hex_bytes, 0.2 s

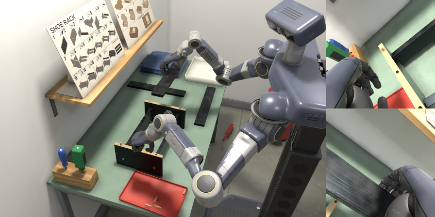R 42 792 1297, 0 100 -1, -94 1 33, 53, tips 15 14 125, 20 82 125, 3 82 125, -13 82 122, -27 77 109. L -81 913 860, 4 100 -1, 92 -4 -39, 7, tips 17 -31 107, 18 -63 108, 6 -43 74, -10 -40 66, -21 -39 60. Base. Camera 1093, 0 62 79, 100 0 0

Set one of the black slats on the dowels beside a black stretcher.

A218EE8037FC8028109AA800800800800800800800800800800800800800800800800800800800800800EC1800800800800800800800800800800800800800800800800800800
